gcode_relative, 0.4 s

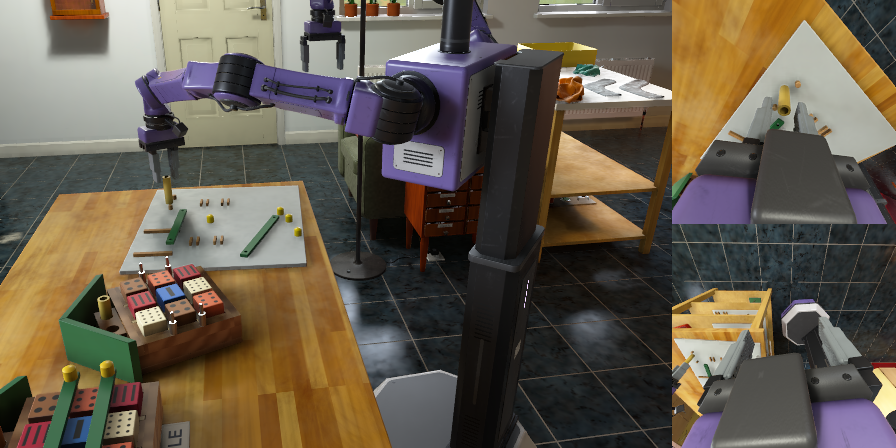R 529 -245 278, 0 0 -100, -62 -79 0, 94. L 659 268 83, 0 0 -100, -39 -92 0, 34. Base. Camera -406 1239 596, 47 -78 -42, -86 -52 0

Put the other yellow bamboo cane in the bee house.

T2 G91 G1 X-0.6 Y-0.2 Z-8.5
